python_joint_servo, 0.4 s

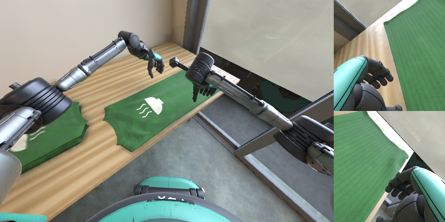R joints 60 30 -58 113 21 -116 89, 504 -122 889, 0 -1 -100, 79 -62 0, 46, tips 15 16 124, 21 77 125, 4 77 126, -12 78 122, -27 79 109. L joints 77 28 -62 68 70 -61 -7, 664 91 885, 0 0 -100, -76 65 0, 45, tips 15 -17 124, 21 -77 125, 4 -77 125, -13 -78 122, -27 -79 109. Torso joints 222. Base. Head 3 46. Camera 144 4 1262, 58 4 -81, 5 -100 -1
right.servo_j([1.039, 0.527, -1.005, 1.964, 0.375, -2.017, 1.555])
right.gripper.move(0.046)
right.move_thumb(0.015, 0.016, 0.124)
right.move_index(0.021, 0.077, 0.125)
right.move_middle(0.004, 0.077, 0.126)
right.move_ring(-0.012, 0.078, 0.122)
right.move_little(-0.027, 0.079, 0.109)
left.servo_j([1.337, 0.481, -1.089, 1.194, 1.220, -1.064, -0.128])
left.gripper.move(0.045)
left.move_thumb(0.015, -0.017, 0.124)
left.move_index(0.021, -0.077, 0.125)
left.move_middle(0.004, -0.077, 0.125)
left.move_ring(-0.013, -0.078, 0.122)
left.move_little(-0.027, -0.079, 0.109)
torso.move(0.222)
base.move(0.000, 0.000, 0.000)
head.move(0.051, 0.798)

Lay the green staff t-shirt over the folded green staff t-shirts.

right.servo_j([1.185, 0.500, -1.226, 1.906, 0.506, -2.013, 1.814])
right.gripper.move(0.045)
right.move_thumb(0.015, 0.017, 0.125)
left.servo_j([1.322, 0.439, -1.084, 1.115, 1.281, -1.047, -0.284])
